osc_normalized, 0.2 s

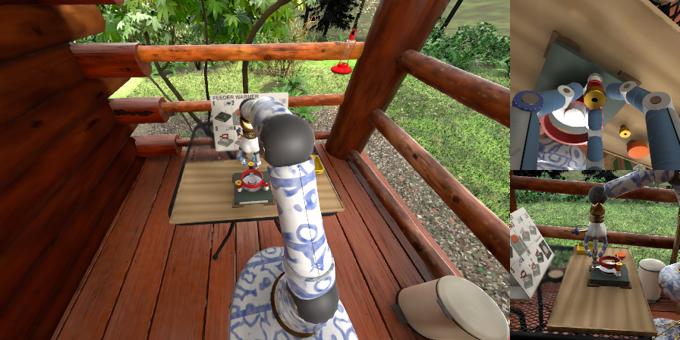R 557 55 847, 0 0 -100, -9 -100 0, 32, tips 0 -24 146, 20 12 147, -20 12 147. Camera 19 137 1378, 67 -12 -73, -18 -98 0

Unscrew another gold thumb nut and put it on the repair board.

[0.001, 0.000, -0.008, 0.003, 0.002, -0.712, 0.56, 0.000, 0.010, 0.000, -0.009, -0.005, 0.000, 0.000, 0.000, 0.000]
